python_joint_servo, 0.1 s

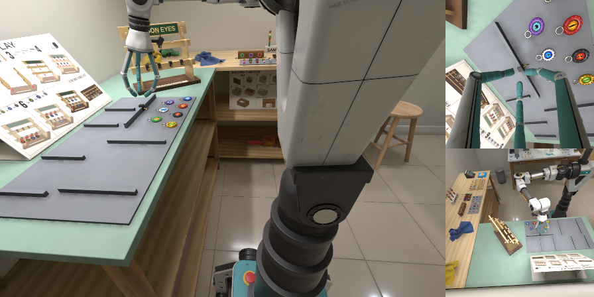R joints 78 87 -73 109 -97 76 83, 489 -428 899, 27 0 -96, -48 87 -13, 27, tips 0 -20 199, 17 10 199, -17 10 199. Torso joints 301. Base. Camera 118 256 1143, 10 -81 -58, -99 -9 -5
arm.servo_j([1.362, 1.526, -1.275, 1.908, -1.687, 1.333, 1.440])
arm.gripper.move(0.027)
arm.move_thumb(0.000, -0.020, 0.199)
arm.move_index(0.017, 0.010, 0.199)
arm.move_middle(-0.017, 0.010, 0.199)
torso.move(0.301)
base.move(0.000, 0.000, 0.000)

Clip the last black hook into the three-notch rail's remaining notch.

arm.servo_j([1.357, 1.524, -1.279, 1.905, -1.690, 1.325, 1.440])
arm.move_index(0.017, 0.009, 0.199)
arm.move_middle(-0.017, 0.009, 0.199)
